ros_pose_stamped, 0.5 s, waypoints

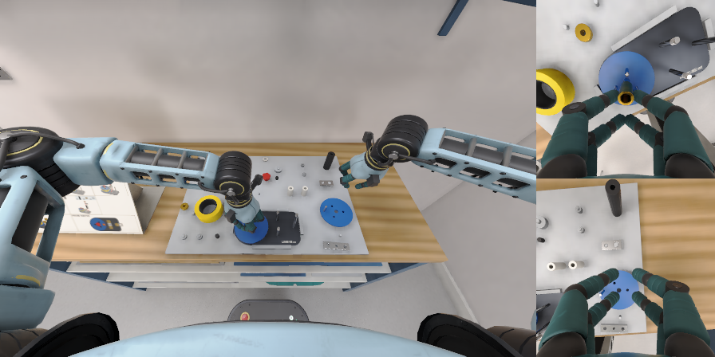R 464 -258 146, 30 -2 -95, -7 -100 0, 16, tips 19 -16 131, 19 16 131, -19 17 131, -19 -16 131. L 352 65 93, 2 0 -100, -50 -86 -1, 14, tips 19 16 130, 19 -15 130, -19 -7 128, -19 6 128. Base. Head 0 52. Camera 129 -1 576, 62 0 -78, 0 -100 0
right_pose: {position: {x: 0.4642, y: -0.2576, z: 0.1461}, orientation: {x: 0.988, y: -0.034, z: 0.152, w: 0.004}}
right_gripper: {position: 0.0163}
right_thumb: {thumb_x: 0.0186, thumb_y: -0.0162, thumb_z: 0.1311}
right_index: {index_x: 0.0186, index_y: 0.0163, index_z: 0.1309}
right_middle: {middle_x: -0.0186, middle_y: 0.0165, middle_z: 0.1312}
right_ring: {ring_x: -0.0186, ring_y: -0.0165, ring_z: 0.1312}
left_pose: {position: {x: 0.3518, y: 0.0646, z: 0.0933}, orientation: {x: -0.965, y: 0.261, z: -0.010, w: 0.004}}
left_gripper: {position: 0.0145}
left_thumb: {thumb_x: 0.0186, thumb_y: 0.0156, thumb_z: 0.1303}
left_index: {index_x: 0.0186, index_y: -0.0151, index_z: 0.1303}
left_middle: {middle_x: -0.0186, middle_y: -0.0068, middle_z: 0.1280}
left_ring: {ring_x: -0.0186, ring_y: 0.0059, ring_z: 0.1277}
base: {forward: 0.0000, left: 0.0000, turn_left: 0.000}
head: {pan: 0.001, tilt: 0.899}

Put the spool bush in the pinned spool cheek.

right_pose: {position: {x: 0.4644, y: -0.2576, z: 0.1460}, orientation: {x: 0.988, y: -0.034, z: 0.152, w: 0.004}}
right_gripper: {position: 0.0167}
right_thumb: {thumb_x: 0.0186, thumb_y: -0.0165, thumb_z: 0.1314}
right_index: {index_x: 0.0186, index_y: 0.0181, index_z: 0.1306}
right_middle: {middle_x: -0.0186, middle_y: 0.0167, middle_z: 0.1312}
right_ring: {ring_x: -0.0186, ring_y: -0.0167, ring_z: 0.1312}
left_pose: {position: {x: 0.3517, y: 0.0645, z: 0.0797}, orientation: {x: -0.965, y: 0.261, z: -0.011, w: 0.004}}
left_gripper: {position: 0.0000}
left_thumb: {thumb_x: 0.0186, thumb_y: 0.0083, thumb_z: 0.1278}
left_index: {index_x: 0.0186, index_y: -0.0033, index_z: 0.1258}
left_middle: {middle_x: -0.0186, middle_y: -0.0028, middle_z: 0.1256}
left_ring: {ring_x: -0.0186, ring_y: 0.0022, ring_z: 0.1258}
base: {forward: 0.0000, left: 0.0002, turn_left: 0.000}
